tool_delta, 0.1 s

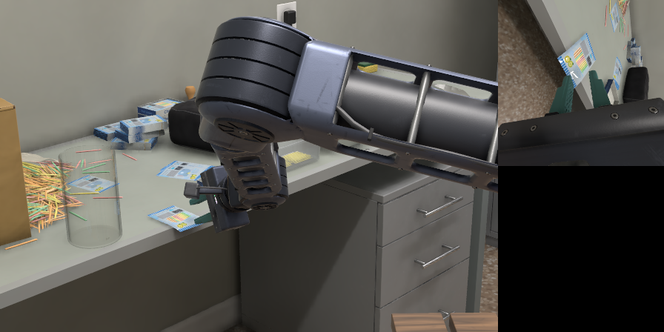R -110 612 1425, -53 51 68, -24 -85 46, 26. Camera 648, -1 35 94, 100 3 0

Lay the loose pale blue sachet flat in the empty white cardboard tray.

R498484506489510484500
